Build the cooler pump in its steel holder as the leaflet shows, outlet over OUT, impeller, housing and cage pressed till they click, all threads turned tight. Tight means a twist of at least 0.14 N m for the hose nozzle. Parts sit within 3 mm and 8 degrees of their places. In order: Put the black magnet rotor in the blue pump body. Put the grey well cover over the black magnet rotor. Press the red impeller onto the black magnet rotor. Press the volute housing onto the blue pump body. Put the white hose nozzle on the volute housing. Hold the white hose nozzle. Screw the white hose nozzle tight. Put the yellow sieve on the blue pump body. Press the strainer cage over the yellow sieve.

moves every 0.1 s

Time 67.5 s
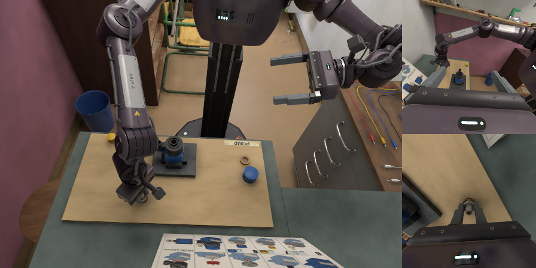C554 R468693323500600500451500413024e457594392 L550603363405529509506490599110e654613418

hold
R499488503499499500500
R500475504499497500500
R501463510500491500500
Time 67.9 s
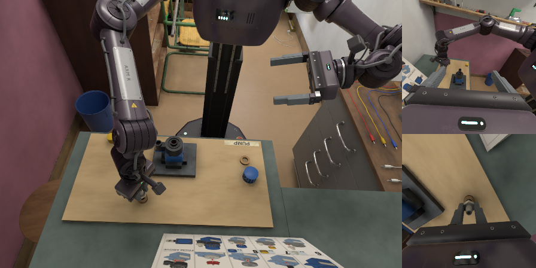C554 R468686324500600499454499411024e454590393 L550603363405529509506490599110e654613418

R503457518501483500500
R505457527501478500500
R508463535501475500500
R509469540500473500500
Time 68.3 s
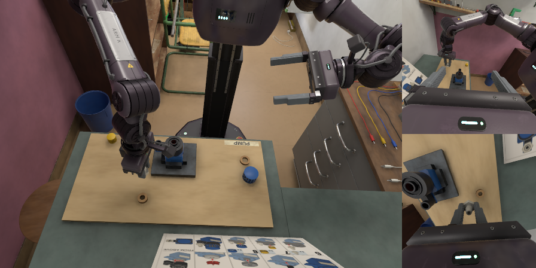C554 R471669336500600499487499401024e443576399 L550603363405529509506490599110e654613418

R510476543501472500500
R510483543501472500500
R510489542501472500500e486485516
R509495536501474500500
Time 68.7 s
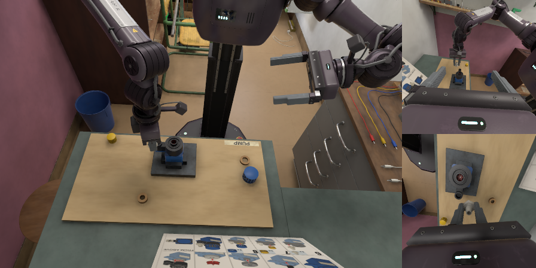C554 R476662354500600499529499404024e434567409 L550603363405529509506490599110e654613418

R507501529501477500500
R504506518500483500500
R501509508500490500500
R500506503
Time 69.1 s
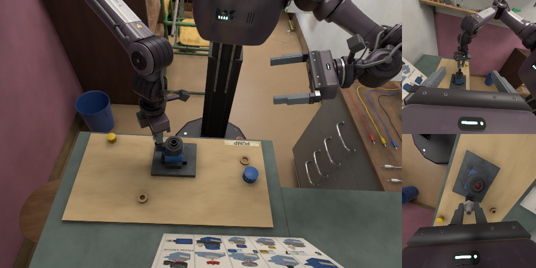C554 R478665360500600500549500413024e431567411 L550603363405529509506490599110e653613418

R500502501500499499500
hold
R500499502500500500500
R500500502500500500507
